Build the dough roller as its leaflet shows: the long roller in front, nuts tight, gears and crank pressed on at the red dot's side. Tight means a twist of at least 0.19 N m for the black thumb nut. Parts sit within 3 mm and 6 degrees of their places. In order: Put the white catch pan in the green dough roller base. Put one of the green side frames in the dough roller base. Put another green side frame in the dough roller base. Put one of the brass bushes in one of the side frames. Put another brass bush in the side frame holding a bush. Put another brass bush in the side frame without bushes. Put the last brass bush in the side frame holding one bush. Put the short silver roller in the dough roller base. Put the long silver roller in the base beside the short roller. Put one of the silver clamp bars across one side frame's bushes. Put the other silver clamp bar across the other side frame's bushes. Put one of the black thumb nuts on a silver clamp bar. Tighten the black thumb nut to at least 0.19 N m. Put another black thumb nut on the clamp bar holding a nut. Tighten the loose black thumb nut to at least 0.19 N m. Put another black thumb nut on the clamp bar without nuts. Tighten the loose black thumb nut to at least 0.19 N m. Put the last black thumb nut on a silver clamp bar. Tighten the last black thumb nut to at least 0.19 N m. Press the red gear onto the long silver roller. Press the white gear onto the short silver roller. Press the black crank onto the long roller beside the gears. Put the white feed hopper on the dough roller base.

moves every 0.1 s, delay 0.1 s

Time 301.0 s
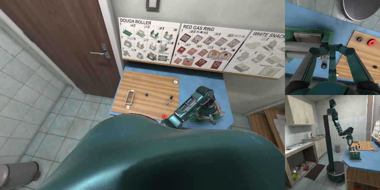C561 R592671308500600500409500542000t500494652i506503652m494503652e529633274

R533501506t500502499i497498498m503498498
R533501494t500502499
R518500482t500507496i491495494m509495494
R502502471t500517490i481489486m520488485
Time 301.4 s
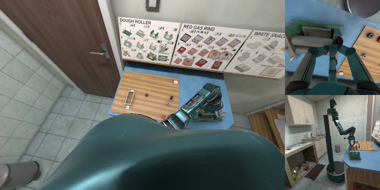C562 R603671310500600500409500542000t500492653i506503652m493504653e535627278

R488503469t500525484i472484476m530483475
R480504474t500526484m530483475
R476502492t500525484i472484476
R473503510i471483476
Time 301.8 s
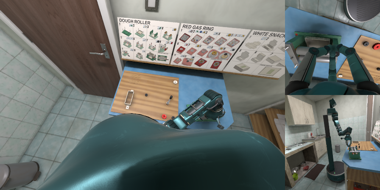C561 R599671300501600501409500542000t500494652i505503651m495503652e531632272

R477504525t500522486i474485479m526485479
R486504532t500516491i481489487m518490487
R505502527t500509495i489494493m511494493
R521500520t500502498i497498498m503498498
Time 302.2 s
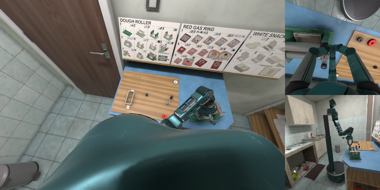C561 R592671308500600500409500542000t500494652i506503652m494503652e529633274

R521500511i497498498m503498498
R512498506t500502498i497498498
R502498503
hold
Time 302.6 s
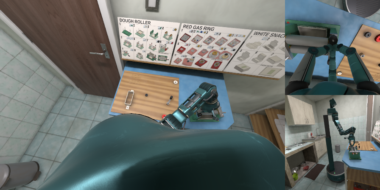C562 R597671313500600500409500542000t500492652i507504652m493504652e531629278

hold
hold
hold
R501500500
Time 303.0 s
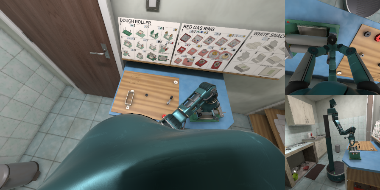C562 R597671313500600500409500542000t500492652i507504652m493504652e533629278

hold
hold
hold
hold
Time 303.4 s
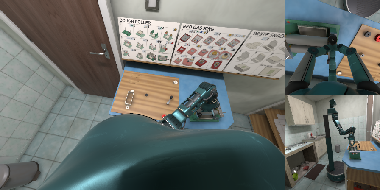C562 R597671313500600500409500542000t500492652i507504652m493504652e532629279

R501494498500493500500t500501499i498499499m502499498
R501490495500486500500t500493500i506504500m494503500
R500492494500482500500t500484500i514508500m486508500
R500497494500482500500t500483500i517510501m484509501
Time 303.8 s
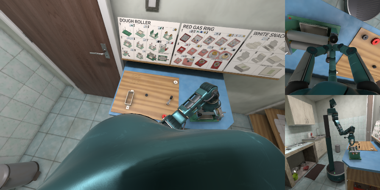C562 R597668312500600500405500530006t500488652i509505652m491505652e532629277

R500500494500482500500t500489500i512507501m489507501
R500501494500482500500
R500501494500482500500i501501500m499501500
R500501495500483500500t500501501i499500500
